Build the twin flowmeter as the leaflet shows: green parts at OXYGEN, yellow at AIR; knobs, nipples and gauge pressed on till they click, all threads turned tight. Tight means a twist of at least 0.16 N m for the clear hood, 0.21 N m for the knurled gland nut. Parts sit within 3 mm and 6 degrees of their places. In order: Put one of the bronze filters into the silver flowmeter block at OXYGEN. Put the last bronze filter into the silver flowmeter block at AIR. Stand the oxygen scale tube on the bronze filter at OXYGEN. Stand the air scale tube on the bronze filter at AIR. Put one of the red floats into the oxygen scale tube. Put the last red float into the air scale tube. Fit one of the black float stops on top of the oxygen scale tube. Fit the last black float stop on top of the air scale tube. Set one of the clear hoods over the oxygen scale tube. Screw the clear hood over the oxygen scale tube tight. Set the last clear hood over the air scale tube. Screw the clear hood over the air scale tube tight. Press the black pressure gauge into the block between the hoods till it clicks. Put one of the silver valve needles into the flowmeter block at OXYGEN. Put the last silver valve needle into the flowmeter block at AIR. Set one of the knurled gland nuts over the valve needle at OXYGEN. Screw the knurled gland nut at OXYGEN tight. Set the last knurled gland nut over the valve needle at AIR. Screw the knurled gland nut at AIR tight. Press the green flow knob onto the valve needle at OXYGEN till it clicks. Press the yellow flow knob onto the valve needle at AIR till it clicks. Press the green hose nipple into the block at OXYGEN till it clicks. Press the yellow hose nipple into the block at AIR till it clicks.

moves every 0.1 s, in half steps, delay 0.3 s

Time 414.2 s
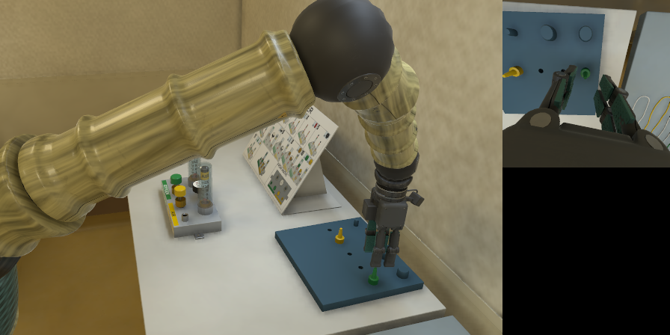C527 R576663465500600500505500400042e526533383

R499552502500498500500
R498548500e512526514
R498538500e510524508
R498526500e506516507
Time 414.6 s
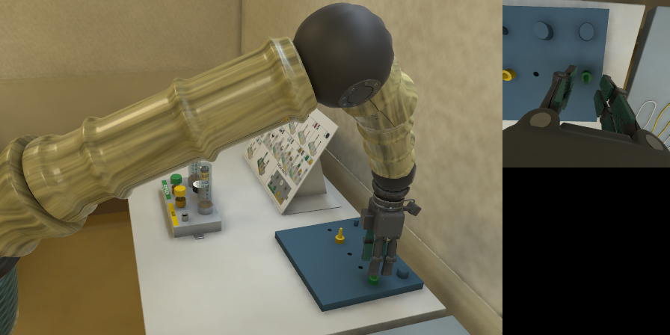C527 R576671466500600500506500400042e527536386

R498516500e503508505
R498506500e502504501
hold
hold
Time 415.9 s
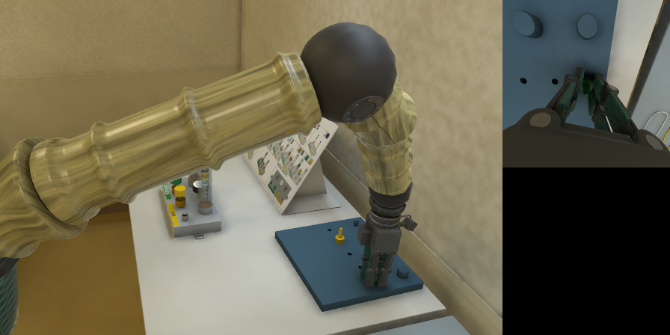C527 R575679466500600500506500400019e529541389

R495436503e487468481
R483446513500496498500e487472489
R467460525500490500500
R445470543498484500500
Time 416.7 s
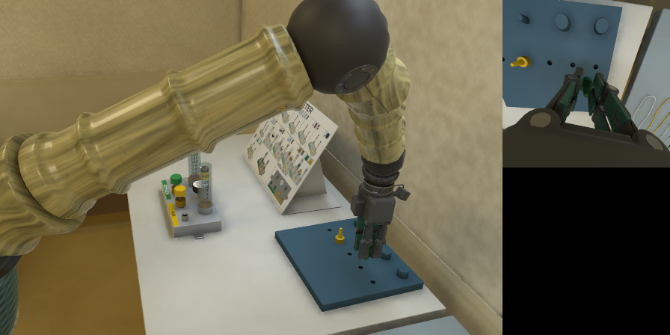C527 R569662471500600500513500401019e524530387

R415476565500476502500
R416474567500476502500
R414474567500476502500e478484545
R413474565500478500500e478486543
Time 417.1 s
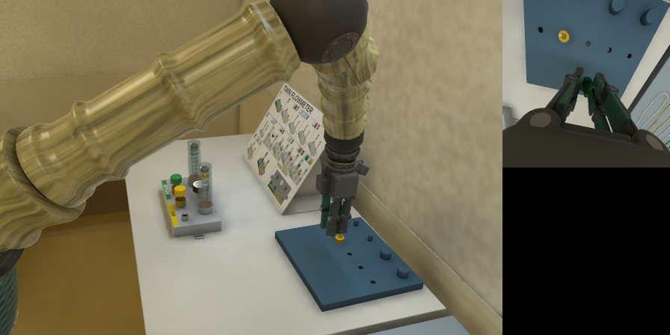C527 R550656486501600500531499405019e520525396

R417476564500478500500e476488545
R417476564500476502500e477488547
R415476565500476502500e475488548
R416474567500476500500e473490550
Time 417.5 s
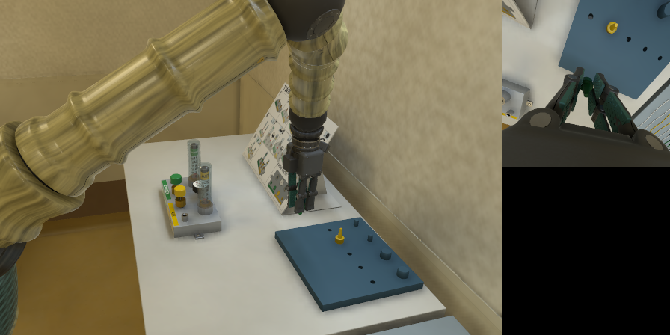C527 R532651501501600499547499412019e514521407

R416474567500476500500e471492550
R416474567502476501500e471494550
R415476565502476501500e471496550
R415474565500476500500e469498551
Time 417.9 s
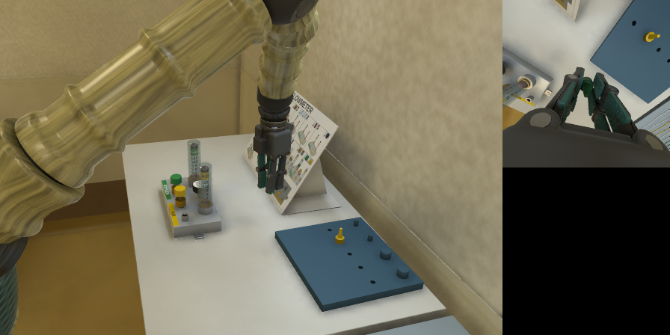C527 R514645516500600499563499422019e509518418

R417476564500478500500e468500553
R416476567500476502500e466502554
R416474567500476502500e464502554
R415474565500476500500e464504554
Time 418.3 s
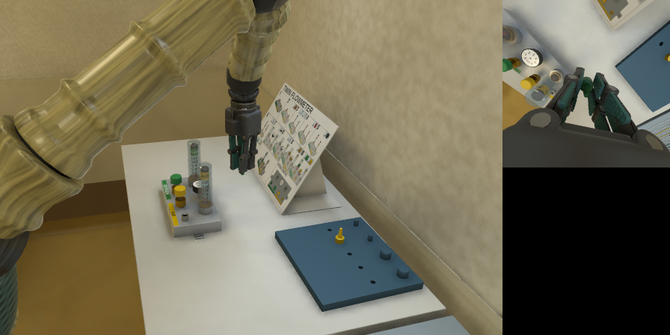C527 R495640530500600500576499435019e502517430

R417476564502476500500e462506553
R416476567502476500500e460508553
R417476564500478500500e460510553
R420482561500478500500e460512553
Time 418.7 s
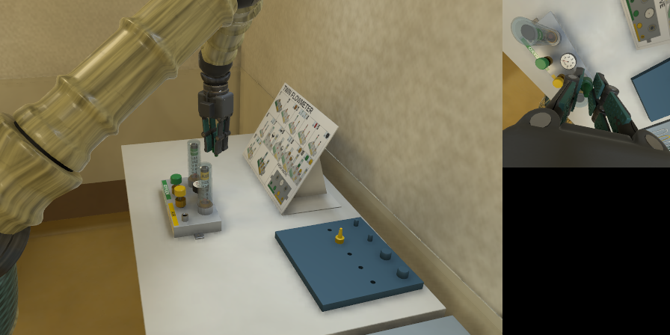C527 R477634545500600499586500450019e494517443

R427492555500476502500e463518550
R438504549502478501500e470522545
R450518539502480500500e477526541
R460536531500488500500
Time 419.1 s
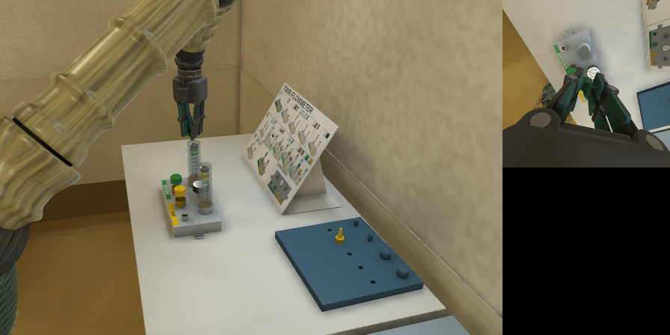C527 R459629560501600499594499466019e485519455

R467554525
R476578518
R486592510502498500500e496546534
R494590501e502546526
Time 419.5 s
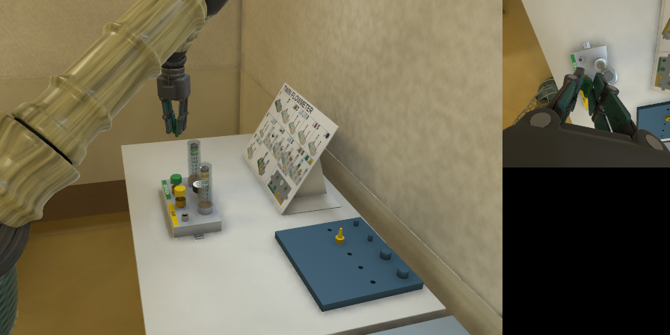C527 R448633569500600499598500479019e479525465

R502580500e503540522
R500562500
R498548499
R498534499
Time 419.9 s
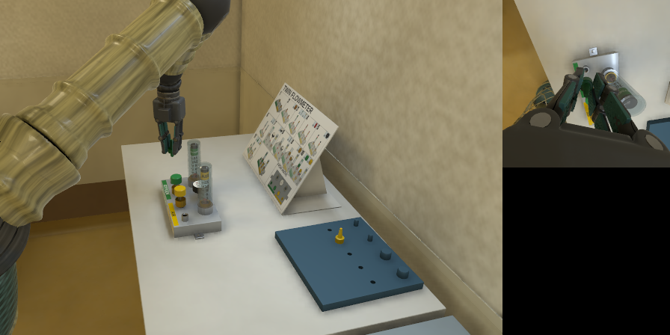C527 R444652572500600499598499480019e477535473

R500520500
R502508500
hold
hold
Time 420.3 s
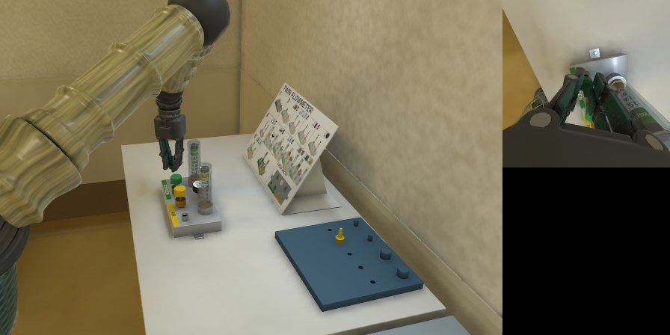C527 R444663572500600500598500480019e476540477

hold
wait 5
R500500500
hold
hold
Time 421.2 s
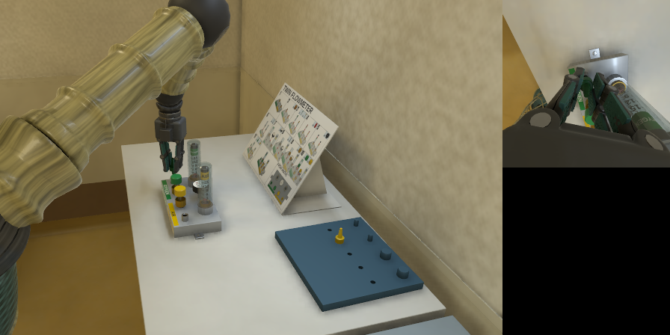C527 R444664572500600500598500480019e476541477

R500508498
R497514497
R497518497
R500516498
R500516500
R498516500
R500516500e507516502
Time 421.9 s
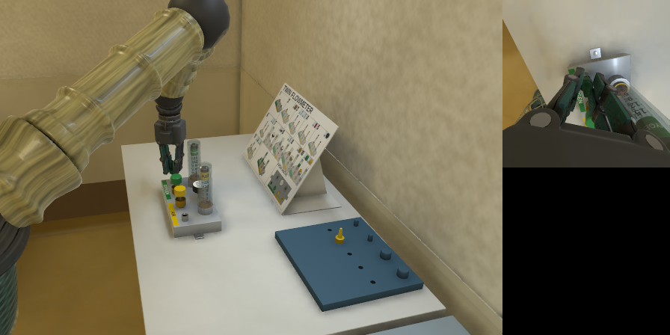C527 R444667571500600500598500480019e476542477

R500512500e506512500
R500506500e502504500
Re500504502
hold
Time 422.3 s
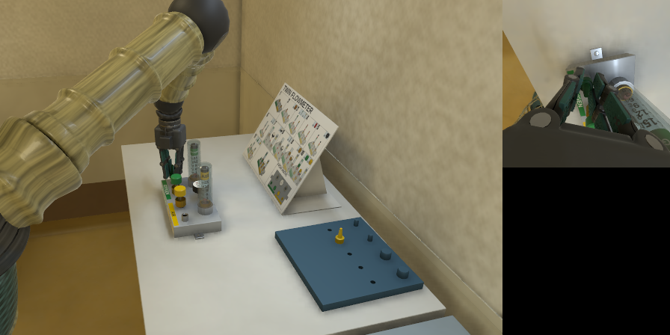C527 R444671571500600500598500480019e477544478

hold
R500514500
R500524500
R500532500
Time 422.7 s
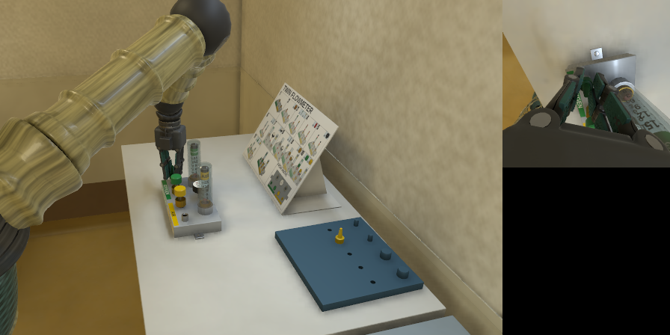C527 R444671571500600500598500480019e477545478

R500536500
R500536500
hold
hold
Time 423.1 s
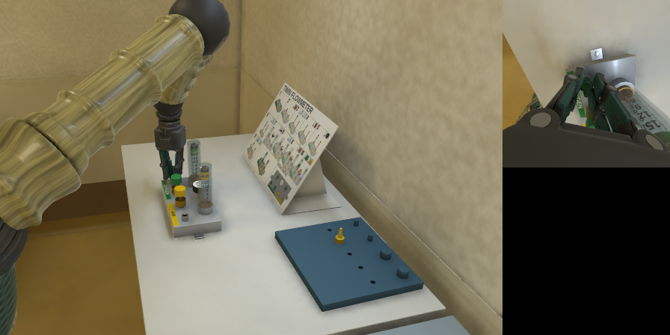C527 R444671571501600501598499480019e477545479

R500524502
R500512502
R500504502
R500498502
R500496502
hold
